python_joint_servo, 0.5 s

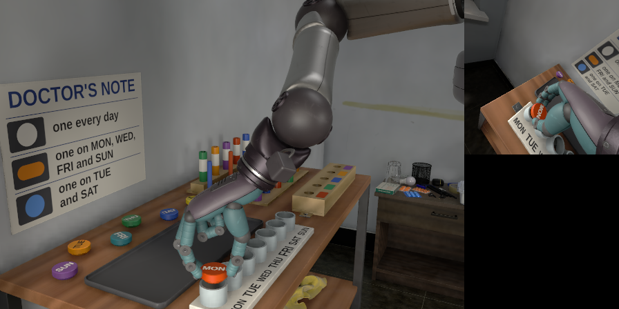R joints 26 100 63 109 30 -67 -84, 482 210 64, 0 0 -100, 99 17 0, 31, tips 15 23 124, 24 68 125, 6 70 125, -10 42 56, -22 42 51. Torso joints 804. Base. Camera 320 747 362, 24 -94 -24, -97 -25 0
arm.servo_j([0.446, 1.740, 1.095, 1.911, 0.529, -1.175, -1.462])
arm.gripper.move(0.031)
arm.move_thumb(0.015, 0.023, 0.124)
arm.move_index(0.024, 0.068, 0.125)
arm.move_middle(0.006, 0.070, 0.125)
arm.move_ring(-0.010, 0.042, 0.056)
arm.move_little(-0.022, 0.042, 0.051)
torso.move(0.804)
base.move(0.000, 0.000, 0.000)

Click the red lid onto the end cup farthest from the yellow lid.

arm.servo_j([0.443, 1.751, 1.082, 1.896, 0.514, -1.164, -1.457])
arm.gripper.move(0.016)
arm.move_thumb(0.018, 0.054, 0.114)
arm.move_index(0.022, 0.052, 0.120)
arm.move_middle(0.005, 0.053, 0.119)
arm.move_little(-0.021, 0.041, 0.051)
